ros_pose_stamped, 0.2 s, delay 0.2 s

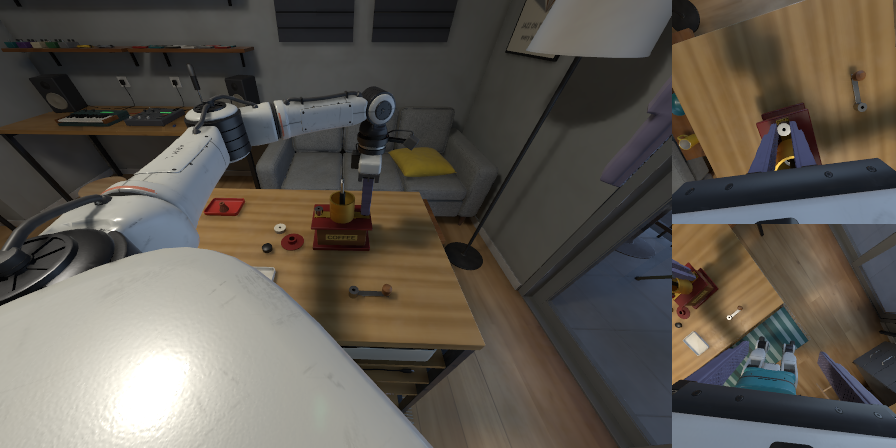R 370 -40 435, 0 0 -100, 0 -100 0, 128. L 528 370 123, 0 0 -100, -79 -61 0, 22. Base. Head 47 42. Camera 127 61 507, 51 54 -67, 73 -68 0
right_pose: {position: {x: 0.3699, y: -0.0403, z: 0.4346}, orientation: {x: -1.000, y: 0.000, z: 0.000, w: 0.000}}
right_gripper: {position: 0.1280}
left_pose: {position: {x: 0.5279, y: 0.3695, z: 0.1226}, orientation: {x: 0.898, y: -0.440, z: 0.003, w: 0.001}}
left_gripper: {position: 0.0222}
base: {forward: 0.0000, left: 0.0000, turn_left: 0.000}
head: {pan: 0.821, tilt: 0.732}

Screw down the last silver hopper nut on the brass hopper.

right_pose: {position: {x: 0.3699, y: -0.0398, z: 0.4349}, orientation: {x: -1.000, y: 0.000, z: 0.000, w: 0.000}}
left_pose: {position: {x: 0.5273, y: 0.3702, z: 0.1216}, orientation: {x: 0.589, y: -0.808, z: 0.001, w: 0.001}}
left_gripper: {position: 0.0000}
base: {forward: 0.0000, left: 0.0001, turn_left: 0.000}
